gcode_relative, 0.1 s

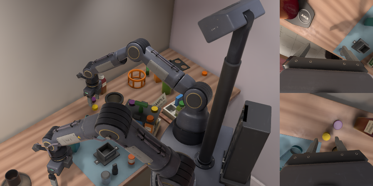R 619 -298 820, 0 0 -100, -16 -99 0, 58. L 498 252 961, 0 0 -100, 0 -100 0, 110. Base. Camera 21 853 2092, 20 -70 -68, -95 -31 4

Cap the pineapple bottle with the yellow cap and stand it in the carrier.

T1 G91 G1 X-1.1 Y0.0 Z-7.0
